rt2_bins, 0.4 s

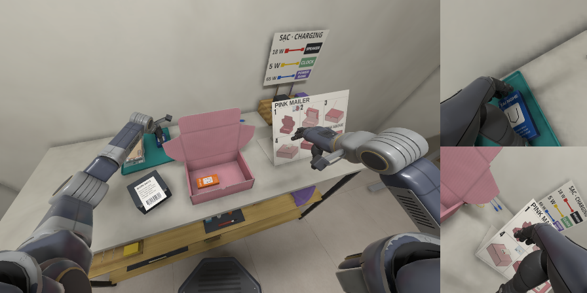R 438 -306 211, 26 -14 -96, 94 26 22, 96, tips 15 -12 123, 21 106 124, 4 106 125, -13 107 122, -28 104 102. L 719 298 28, 4 -9 -100, -94 -34 0, 96, tips 15 12 123, 21 -105 124, 4 -106 126, -13 -106 122, -28 -101 104. Base. Camera 114 -4 591, 69 -3 -73, -4 -100 0

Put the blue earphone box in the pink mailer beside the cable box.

0 128 128 128 128 128 128 0 128 128 128 128 128 128 128 128 128 128 128 128 128 128 128 128 128 126 130 129 128 4 128 124 128 128 132 129 128 131 128 128 131 128 129 135 132 128 128 128
